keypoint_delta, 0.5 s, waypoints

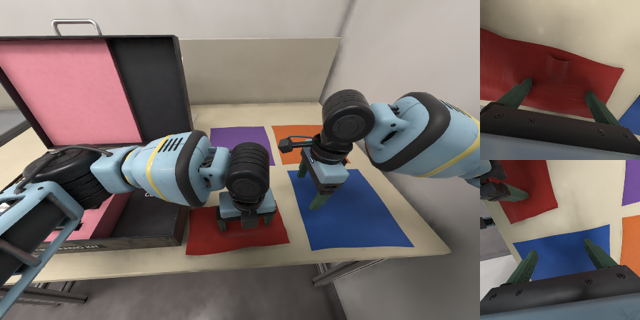R 177 348 243, -1 100 -1, -5 1 100, 90. L 14 406 176, 0 100 1, 99 0 14, 103. Base. Head 0 45. Camera 421, 0 71 71, 100 0 0

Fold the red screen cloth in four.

R493500491473501515526499490 L478458501490499497511499505 B500500500
